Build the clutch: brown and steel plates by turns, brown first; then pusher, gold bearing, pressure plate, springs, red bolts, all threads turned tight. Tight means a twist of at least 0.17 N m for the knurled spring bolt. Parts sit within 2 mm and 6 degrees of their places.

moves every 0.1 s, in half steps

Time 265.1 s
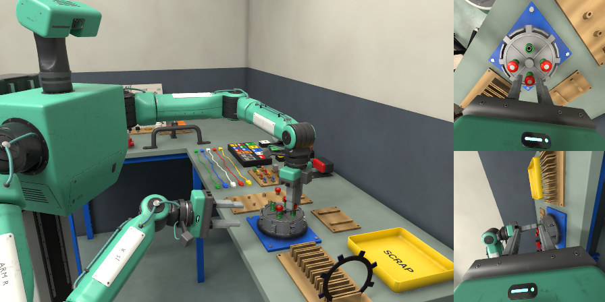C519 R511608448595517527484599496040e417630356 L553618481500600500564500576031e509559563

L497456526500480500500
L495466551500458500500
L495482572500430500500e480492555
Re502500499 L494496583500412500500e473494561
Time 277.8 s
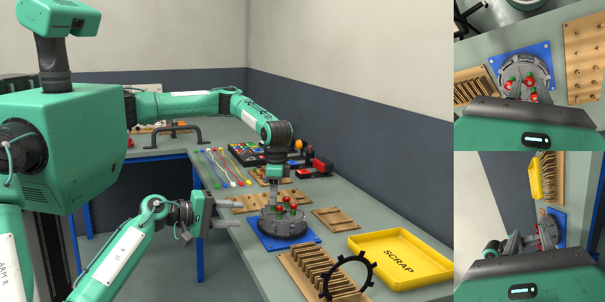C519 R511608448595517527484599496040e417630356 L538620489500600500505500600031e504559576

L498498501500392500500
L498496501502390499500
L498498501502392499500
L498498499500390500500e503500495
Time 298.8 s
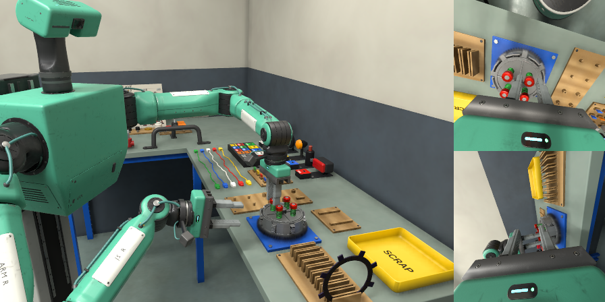C519 R511608448595517527484599496040e417630356 L538620489500600500465500594031e504558576

L498498501502392499500e503500495
L498498501500392500500
L498498499500392500500
L498498499501392502500e503498495
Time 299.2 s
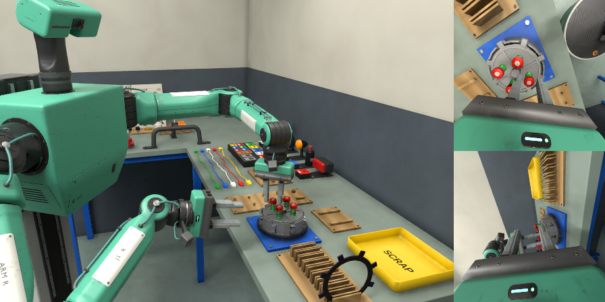C519 R511608448595517527484599496040e417630356 L538620489500600500407500537031e504559576

L498498499501392502500
L498498501500390500500
L498498501502390499500e501502498
L498498501502392499500
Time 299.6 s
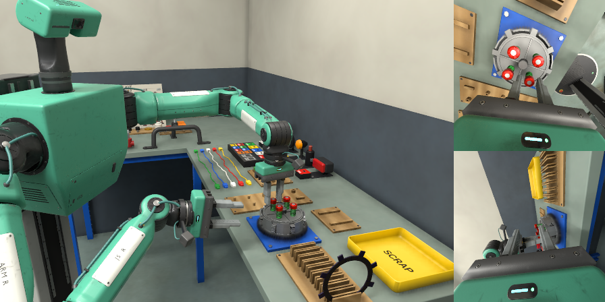C519 R511608448595517527484599496040e417630356 L538620489500600500415500447031e504558576

L498498499500392500500
L498498499500390500500e501500498
L498498501500392500500
L498498501500392500500
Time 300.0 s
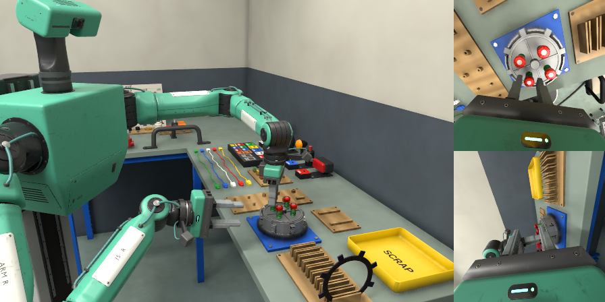C519 R511608448595517527484599496040e417630356 L538620489500600500472500404031e504559575

L498498501500390500500e501500498
L498498499500390500500
L498498499500390500500
L498498501500392500500e501500498
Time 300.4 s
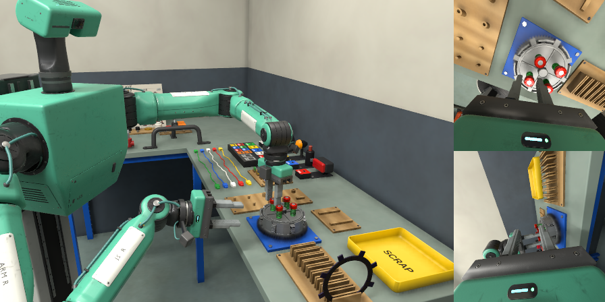C519 R511608448595517527484599496040e417630356 L538620489500600500561500421031e504559576

L498498501500392500500
L498498501500396500500
L498498501500414500500e501498498
L498498499500438500500
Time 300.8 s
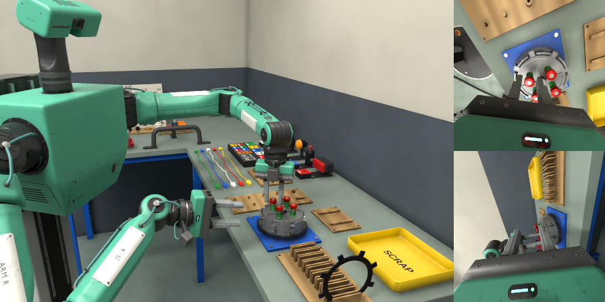C519 R511608448595517527484599496040e417630356 L539620489500600500598500480031e504559576

L498498499500466500500
hold
hold
L498498501500502500469
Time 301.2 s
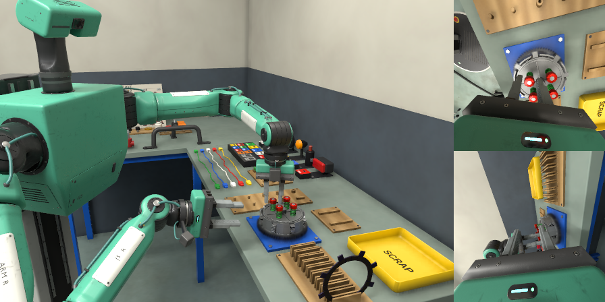C519 R511608448595517527484599496040e417630356 L539620489500600500599500489031e504559576

hold
hold
hold
L498498499500504500500
L498498499500522500500
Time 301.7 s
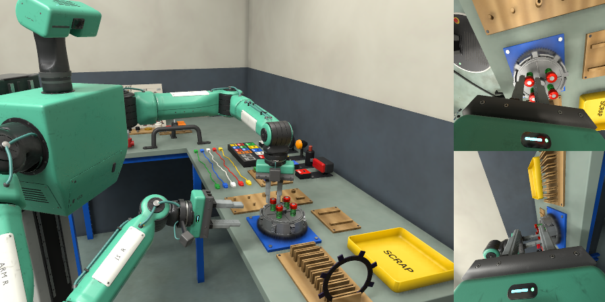C519 R511608448595517527484599496040e417630356 L539620489500600500599500487021e504559576

L498498499499546498500
L498498501499576498500
L498498501499598498500e501496498
L498498501499606498500
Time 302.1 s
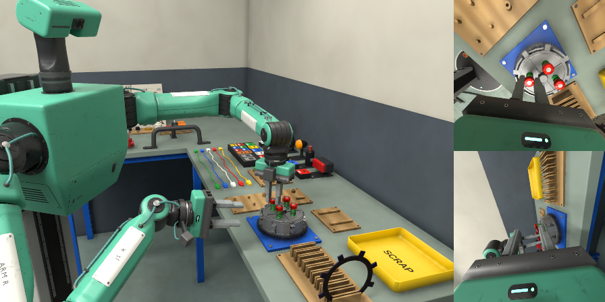C519 R511608448595517527484599496040e417630356 L538620489500600500584500446021e504559576

L498498499499608498500
L498498499500608500500
L498498499500608500500e501498498
L498498499500610500500
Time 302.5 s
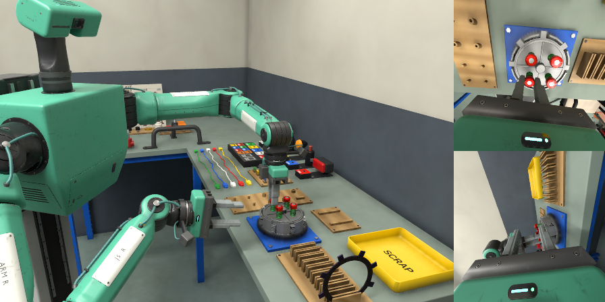C519 R511608448595517527484599496040e417630356 L538620489500600500507500400021e504559575

L498498499498610501500
L498498499498610501500e501498498
L498498499498608501500
L498498499498608501500
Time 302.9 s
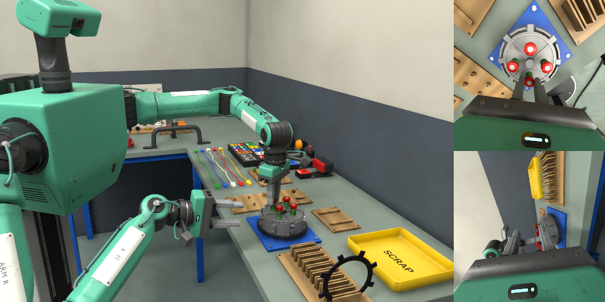C519 R511608448595517527484599496040e417630356 L538620489500600500431500427021e504558575

L498498499498610501500e501500498
L498498499498610501500
L498498499498610501500
L498498499498608501500e501500498
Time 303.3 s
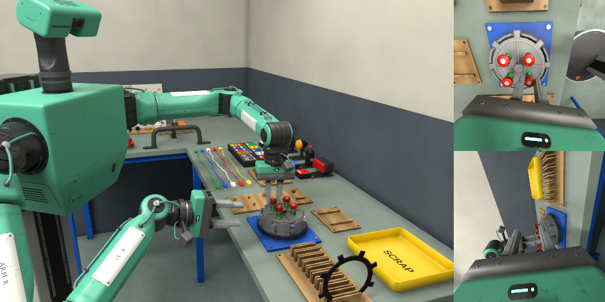C519 R511608448595517527484599496040e417630356 L539620489500600500400500492021e504559575

L498498499500610500500
L498498499499610498500
L498498499498610501500e501500498
L498498501500610500500
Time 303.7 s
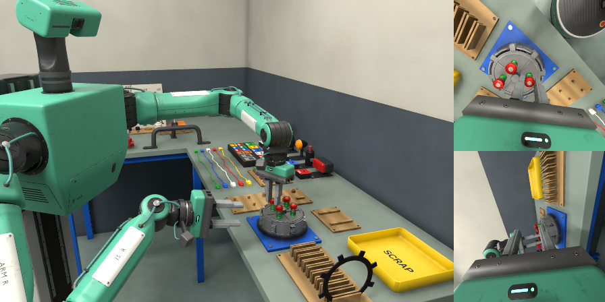C519 R511608448595517527484599496040e417630356 L538620489500600500435500576021e504558575

L498498501499610498500
L498498499499610498500e501500498
L498498499500610500500
L498498499500612500500
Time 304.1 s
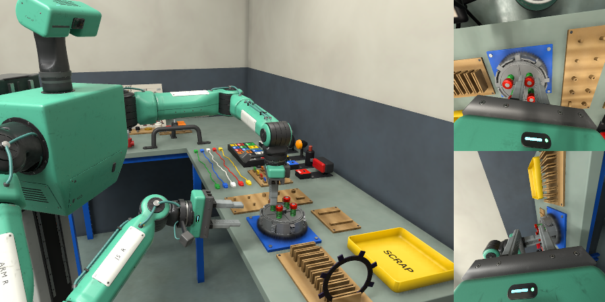C519 R511608448595517527484599496040e417630356 L538620489500600500511500599021e504558575

L499498498498608501500e501500498
L499498498498588501500
L498498499499562498500
L496498499499534498500
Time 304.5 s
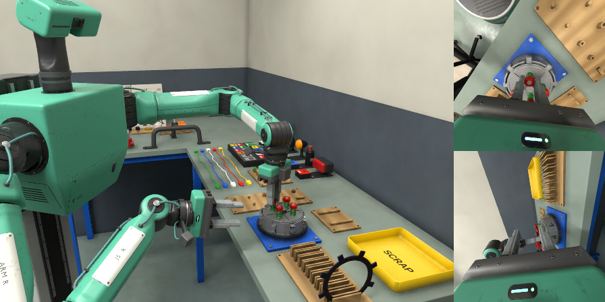C519 R511608448595517527484599496040e417630356 L539620489500600500566500575021e504558575

hold
hold
L498496499501502502511
hold
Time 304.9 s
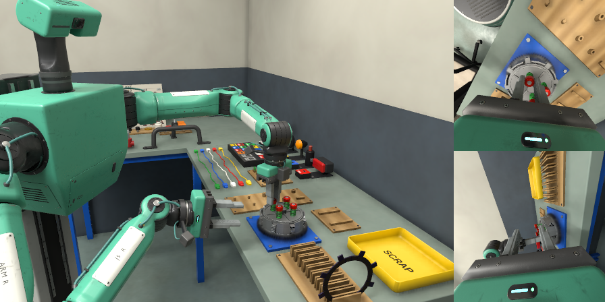C519 R511608448595517527484599496040e417630356 L539620489500600500573500569024e504558575

hold
hold
hold
L498492501
L498484501499496498500
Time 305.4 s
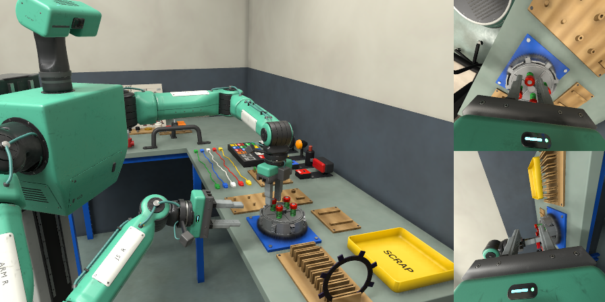C519 R511608448595517527484599496040e417630356 L539620489500600500573500568032e504558575

L498476499499480498500
L499474496500458500500
L502480485501430502500e509488479
L505488474500412500500e514488467
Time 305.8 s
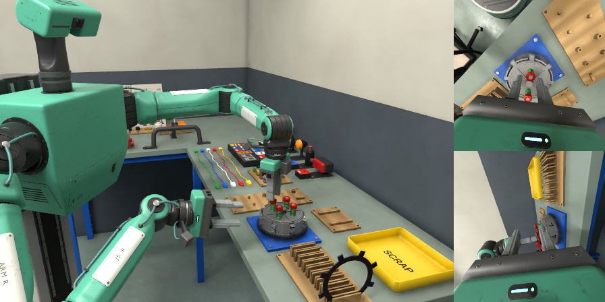C519 R511608448595517527484599496040e417630356 L539615488500600500547500588032e505556574

L507492467500404500500e512494470
L507494467500402500500
L508496469500402500500
L507500473500402500500
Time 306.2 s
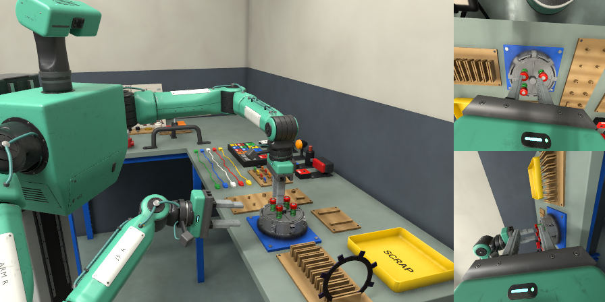C519 R511608448595517527484599496040e417630356 L541614480500600500476500597032e507555567

L504508484502402499500e507502479
L500514492502404499500e505502486
L498516499500422500500e502506493
L498518501500444500500e500508500
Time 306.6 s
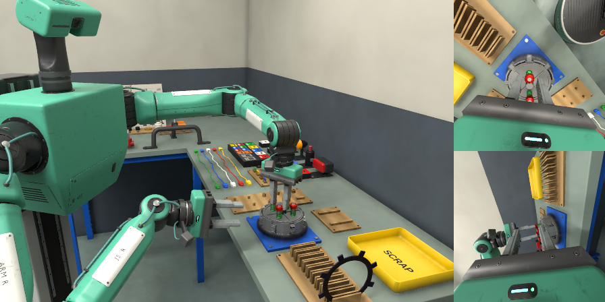C519 R511608448595517527484599496040e417630356 L542617478500600500423500564032e508556565

L498514501500470500500
L498512499500490500469
hold
hold
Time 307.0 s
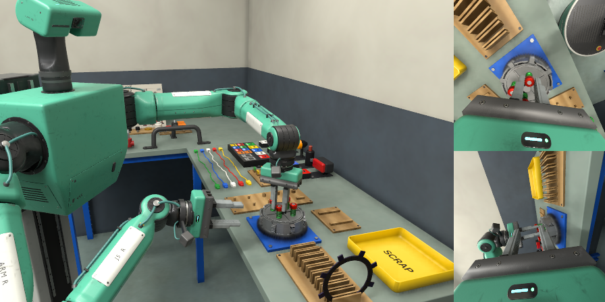C519 R511608448595517527484599496040e417629356 L542620478500600500412500548021e508557565

L498500501
hold
hold
L498500501499518498500
L498500501499540498500
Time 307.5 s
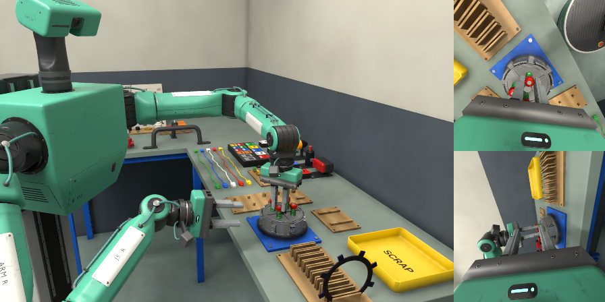C519 R511608448595517527484599496040e417629356 L542620478500600500417500556021e508557565

L498500501500562500500
L498500501500578500500
L498500501498586501500e503500497
L498500501498586501500
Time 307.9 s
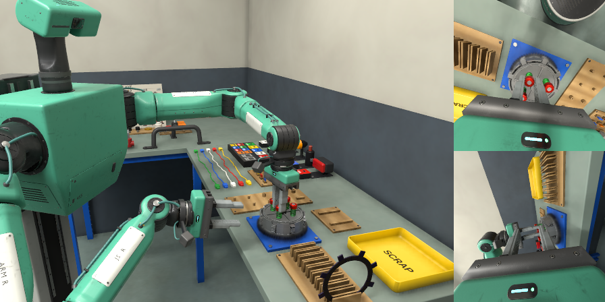C519 R511608448595517527484599496040e417630356 L542620478500600500455500589021e508558565

L498500501500586500500
L498500501499586498500e503500495
L500500500499586498500
L498500501500584500500
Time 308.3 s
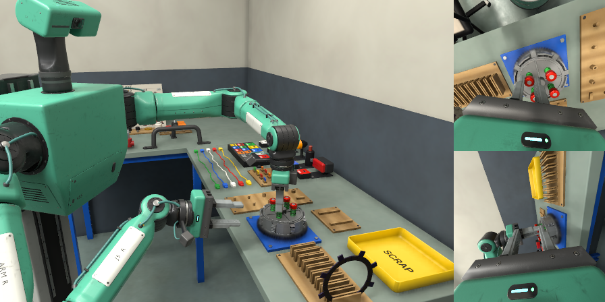C519 R511608448595517527484599496040e417630356 L542620478500600500526500597021e508558565

L498500499500568500500
L498500499498548501500
L498498499498528501500
hold
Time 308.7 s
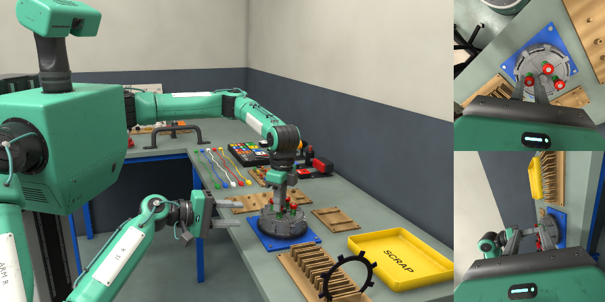C519 R511608448595517527484599496040e417630356 L542620478500600500554500584021e508558565

hold
L498498501500502500511
hold
hold
hold
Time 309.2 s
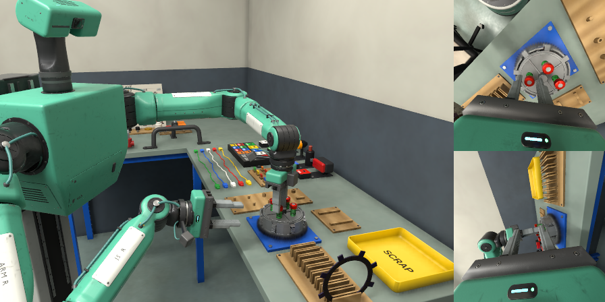C519 R511608448595517527484599496040e417630356 L542620478500600500554500584032e508558565

hold
L498490499
L498482499500496500500e501488498
Re500496500 L498472501500482500500e501482498
L499470504500464500500e499484502
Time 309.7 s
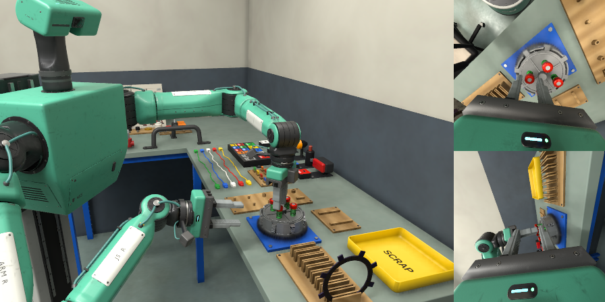C519 R511608448595517527484599496040e417629356 L542617478500600500549500587032e508556565

L507480517500440500500
L514490527500422500500
L515496533502416499500
L516500535502416499500e494498516
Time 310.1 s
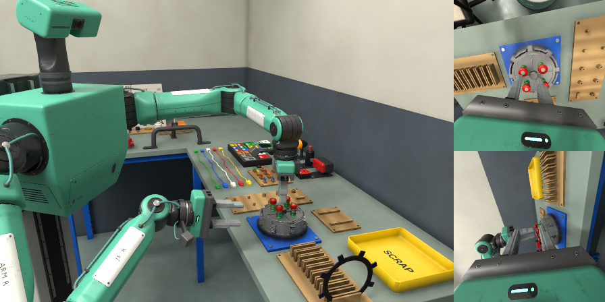C519 R511608448595517527484599496040e417630356 L545614483500600500497500600032e507555568

L516502535500414500500e494496516
L515502533500414500500e493502519
L514504529500416500500e495502512
Re500500500 L511508526500418500500
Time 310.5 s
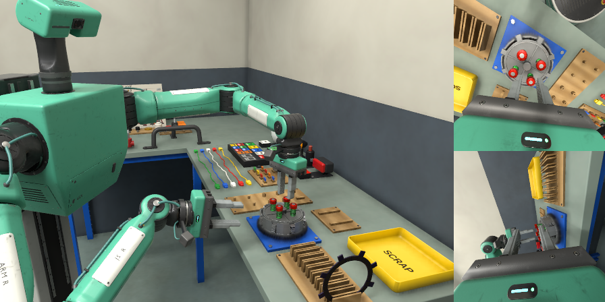C519 R511608448595517527484599496040e418630356 L548615490500600500437500578032e505555573

L506512515502432499500
L501516504502452499500
L498520499500476500500
L498514499500492500469
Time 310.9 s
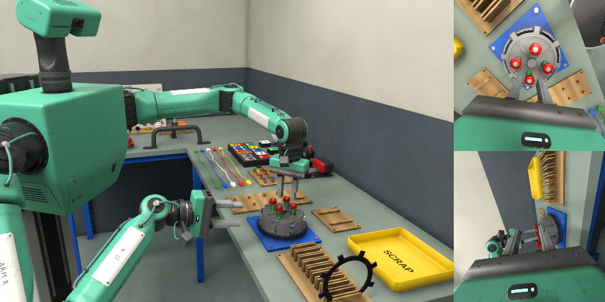C519 R511608448595517527484599496040e417630356 L550619492500600500413500549032e505556574

L498508501
hold
hold
hold
hold
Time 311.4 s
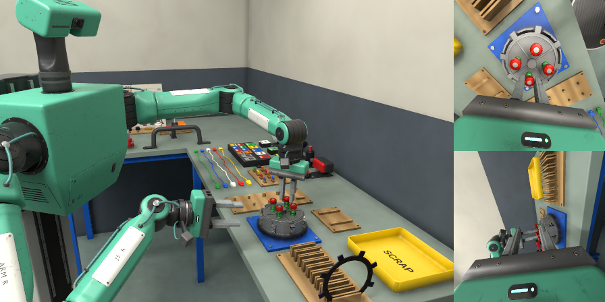C519 R511608448595517527484599496040e417630356 L550620492500600500412500548021e505556574

L498500501499520498500
L498500501499540498500
L498500501499562498500
L498500501499580498500
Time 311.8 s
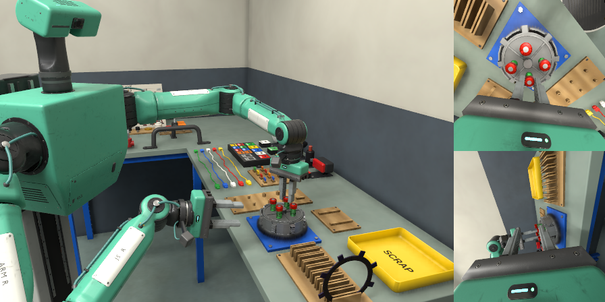C519 R511608448595517527484599496040e417630356 L550620492500600500434500575021e505557574

L498500501500586500500
L498500499500588500500
L498500499500588500500e502502499
L498500499498588501500
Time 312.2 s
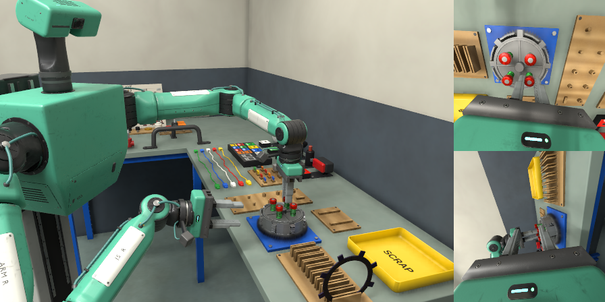C519 R511608448595517527484599496040e417630356 L550620492500600500494500600021e505558574

L498500499498586501500e502500499
L498498499500584500500
L498498501499570498500
L498498501499550498500
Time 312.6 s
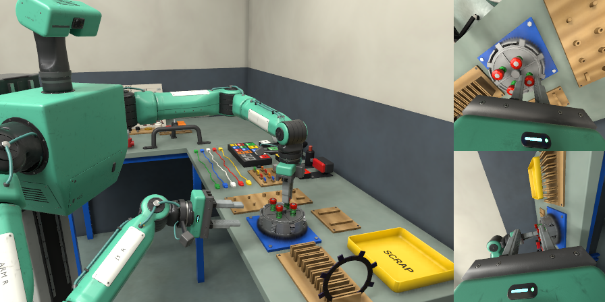C519 R511608448595517527484599496040e417630356 L550620492500600500547500588021e505558574

L496498501500528500500
hold
hold
L498498499500500500510
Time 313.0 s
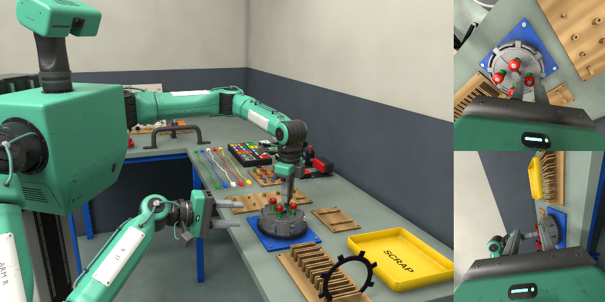C519 R511608448595517527484599496040e417630356 L550620492500600500554500584021e505558574

hold
hold
L498498501
L498496501
L498482501
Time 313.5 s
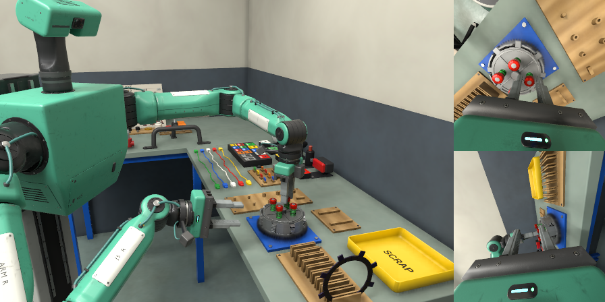C519 R511608448595517527484599496040e417630356 L550620492500600500554500584031e505558574

L499466496500498500500e502480493
L502458483500480500500
L507460465500458500500
L512468453500432500500
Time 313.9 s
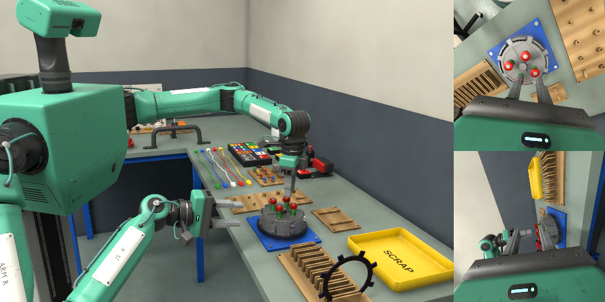C519 R511608448595517527484599496040e417630356 L551612487500600500534501594031e506554571

L514476453500412500500
L509500466500404500500e511496466
L502522485502408499500e505502482
L498532499502426499500e502512493
